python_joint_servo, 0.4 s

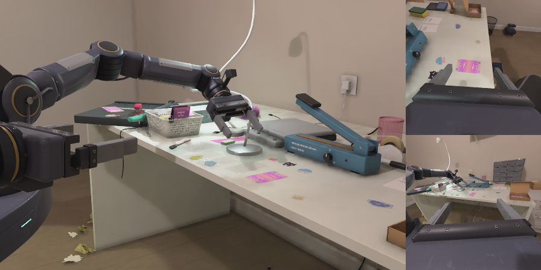R joints 12 19 -6 130 84 70 27, 401 -87 984, 37 93 -7, 93 -37 -2, 110. L joints -107 -59 -123 49 -6 73 86, 534 557 858, 58 -58 -57, -72 -70 -2, 99. Torso joints 428. Camera 651 -592 1120, -19 95 -23, 98 20 0
right.servo_j([0.207, 0.332, -0.109, 2.270, 1.460, 1.215, 0.465])
right.gripper.move(0.110)
left.servo_j([-1.865, -1.028, -2.138, 0.847, -0.113, 1.274, 1.505])
left.gripper.move(0.099)
torso.move(0.428)

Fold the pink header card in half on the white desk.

right.servo_j([0.205, 0.327, -0.108, 2.271, 1.461, 1.214, 0.468])
left.servo_j([-2.093, -1.212, -2.170, 0.524, -0.269, 1.367, 1.526])
